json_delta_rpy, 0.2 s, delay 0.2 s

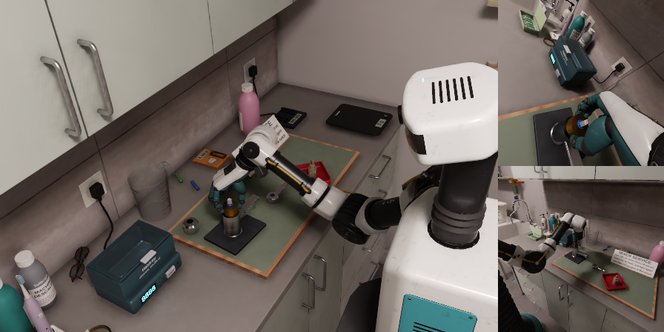R 568 -326 125, 1 0 -100, 83 56 1, 33, tips 15 21 124, 24 69 126, 6 69 125, -10 43 56, -22 41 51. Base. Camera -8 564 1022, 40 -71 -59, -89 -45 -7

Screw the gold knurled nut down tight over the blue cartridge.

{"arm": {"rotation": {"roll": 0.0, "pitch": 0.1, "yaw": -13.6}, "grip": 0.20}}
